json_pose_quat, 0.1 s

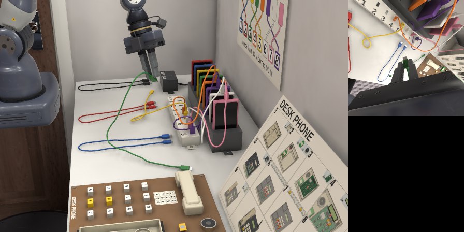R 468 -144 1002, 19 -32 -93, 76 -55 34, 15. Base. Camera 312 -1496 1535, 14 88 -44, 99 -17 -1
{"arm": {"position": [0.468, -0.144, 1.002], "rotation": [0.188, 0.881, 0.434, 0.013], "gripper": 0.015}, "base": [0.000, 0.000, 0.000]}

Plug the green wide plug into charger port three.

{"arm": {"position": [0.478, -0.096, 0.984], "rotation": [0.221, 0.826, 0.514, -0.071], "gripper": 0.000}}
